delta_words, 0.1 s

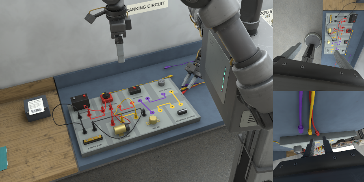R 227 1090 1382, -55 65 -53, 68 -1 -73, 28. L -86 546 903, 0 100 0, -12 0 99, 110. Base. Camera 1135, -3 63 78, 100 5 0

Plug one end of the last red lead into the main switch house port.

R left 10 down 20 near 9 tipaway 0 open 1 L right 0 B500500500
